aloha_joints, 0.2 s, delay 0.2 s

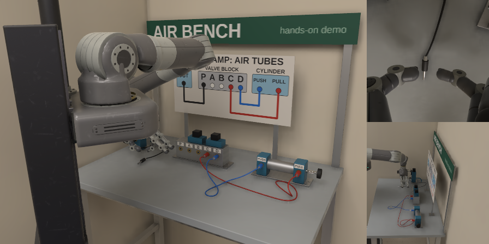R joints -29 90 66 93 111 -85 10, 246 523 49, 8 -7 -99, 74 -67 10, 29, tips 0 -27 158, 30 122 160, 0 25 160, -30 125 156. Torso joints 968. Base. Camera -45 -841 577, 32 91 -28, 94 -34 -3
[-0.502, 1.575, 1.149, 1.624, 1.942, -1.485, 0.168, 0.19, 0.000, -0.027, 0.158, 0.030, 0.122, 0.160, 0.000, 0.025, 0.160, -0.030, 0.125, 0.156, 0.968, 0.000, 0.000, 0.000]

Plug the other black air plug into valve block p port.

[-0.516, 1.633, 1.124, 1.582, 1.889, -1.456, 0.186, 0.11, 0.000, -0.021, 0.158, 0.030, 0.125, 0.157, 0.000, 0.018, 0.160, -0.030, 0.125, 0.157, 0.969, 0.000, 0.000, 0.000]
